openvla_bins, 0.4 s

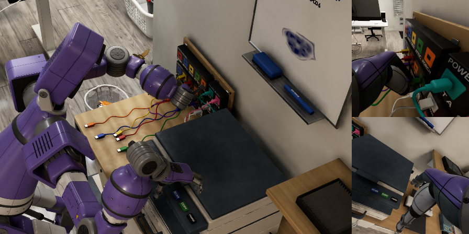R 0 207 1510, -5 70 71, 92 -24 30, 96, tips 15 -12 123, 21 106 124, 4 106 125, -13 107 122. L 81 -73 2206, 50 38 78, 47 64 -61, 3, tips 17 -35 124, 16 -60 126, 6 -45 62, -10 -44 56. Base. Camera 1675, 4 -70 -71

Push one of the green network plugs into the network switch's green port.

128 128 128 128 128 128 255 128 128 128 128 128 128 128 128 128 128 128 128 133 127 129 129 116 117 0 129 122 125 129 135 124 128 128 128 128 128 128 128 128 128
